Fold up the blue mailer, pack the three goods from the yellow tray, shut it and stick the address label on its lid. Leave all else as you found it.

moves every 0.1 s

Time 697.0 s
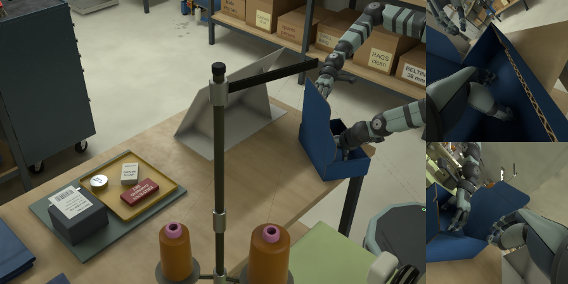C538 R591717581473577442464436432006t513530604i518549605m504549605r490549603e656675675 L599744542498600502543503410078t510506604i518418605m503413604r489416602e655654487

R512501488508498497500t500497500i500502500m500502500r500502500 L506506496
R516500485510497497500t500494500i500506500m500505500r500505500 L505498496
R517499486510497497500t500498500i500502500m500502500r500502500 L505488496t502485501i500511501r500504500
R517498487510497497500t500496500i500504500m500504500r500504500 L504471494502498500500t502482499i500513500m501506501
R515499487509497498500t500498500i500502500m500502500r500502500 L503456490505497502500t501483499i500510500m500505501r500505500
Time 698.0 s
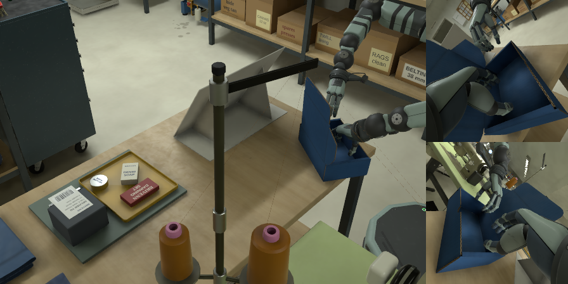C538 R600719570485591462465459416028t512519604i518560605m503560605r489560603e650667669 L601725533495599513544514411053t513492604i518428605m503424605r490425602e666644475

Lt500502500r500502500
Lm500502500
Lm500501500
Rt500499500i500501500m500501500 L501499499t500498500i500501500
R502500497501499500500r500501500 L501496492503500502500t500497500i500503500m500503500r500503500
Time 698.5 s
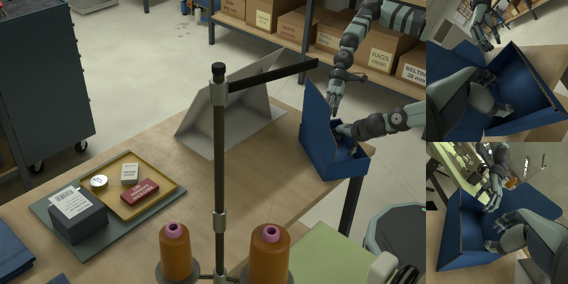C538 R600719571484591461465458416029t512519604i518560605m503560605r489560603e650667669 L601725533495599513544514411053t513494604i518428605m503427605r490427602e666644475

R503500495503499499500 L502491482506500504500t500494500m500502500r500506500
R503501492505498499500t500498500i500502500m500502500r500502500 L502488474508499505500t500499500i500501500m500501500r500502500
R504501490505498499500t500499500i500501500m500501500 L502486472509499506500t500497500i500503500m500503500r500502500
R503502488505497499500t500496500i500504500m500504500r500504500 L502489466509498506500t500495500i500505500m500505500r500504500
R502502487506497498500t500499500i500501500m500501500r500501500 L502493457509495505500i500506500m500506500r500506500
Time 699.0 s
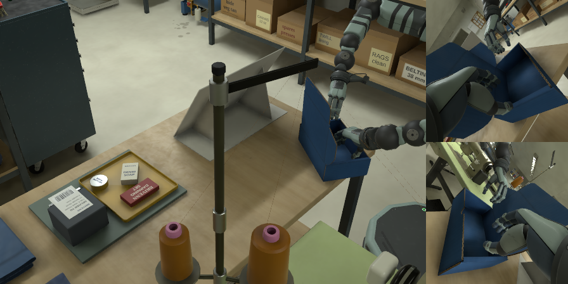C538 R601719567487594467468465412033t512517604i518563605m503562605r489563603e647664664 L601719521486596526544529415043t513488604i518432605m503431605r490432602e674646463

R502503486508496497500t500496500i500503500m500504500r500503500 L502496450509493505500t500493500i500507500m500507500r500508500
R502503485508496497500t500499500i499500500m500501500r500500499 L502497448510493505500t500491500i500509500m500509500
R502503486507497498500t501496500i499504500m500504500r500504500 L492497453510493506500t500490500i500510500m500510500r500507500
R502504488507497498500t501499500i500501500m500500499r500501500 L478497462510492507500t500490500i500511500m500511500r500508500
R500507492507497498500t500496500i500504500m500503500r500504500 L465497477510492507500t500492500i500505500m500505500r500505500
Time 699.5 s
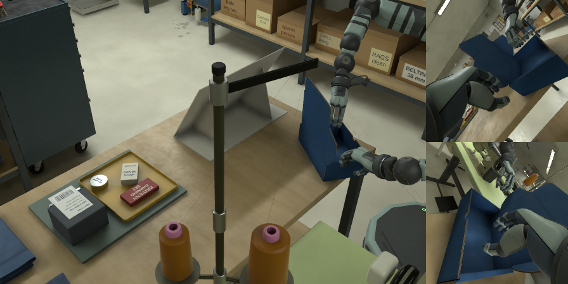C538 R602721560493598480472479406041t513513604i517566605m503566605r489567602e641660654 L596717497472588539550548428017t513476604i518446605m503445606r490443602e683657453

R498510495506498498500t500499500i500501500m500501500r500501500 L457498491510493508500t500498500i500505500m500506500r500506500
R499512496505498498500t500496500i500504500m500504500r500504500 L467499500507495506500t500497500r500505500
R500512497505498499500t500499500i500500501m500501500r501500500 L486499502t500497499i500503499m500502499
R500512497506498499500t500496500i500503500m500503500r500503500 L499498501501499501500t500501500i500501500m500501500r500501500
R501511497506498499500t500499500i500500499m500501500r500500499 L503498501t500501500r500501500
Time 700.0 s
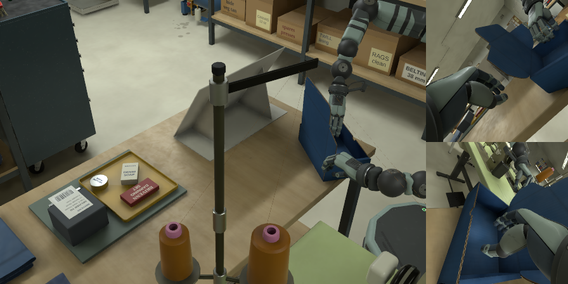C538 R601727558497599490475490404047t513510604i518569606m503569605r490569602e637659645 L583717494463581546551559437007t513471604i518451605m503450605r490450602e677666456

R500512496506498499500t500496500i500503499m500503500r500504500 Lt500494498i500503499m500502499
R498512496505498499500t500500501i500501500m500501500r500501500 Lt501487496i500507497m500504498
R498514496505498499500t500497500i500504500m500503500r500503500 Lt499500501i500499500m500499500
R500517497504499499500t500494500i500506500m500506500r500506500e495509486 Lt500503501i500499501m500500501
R501522497t500491500i500509500m500509500r500509500e495515489 Lt499506502i500496501m500498501
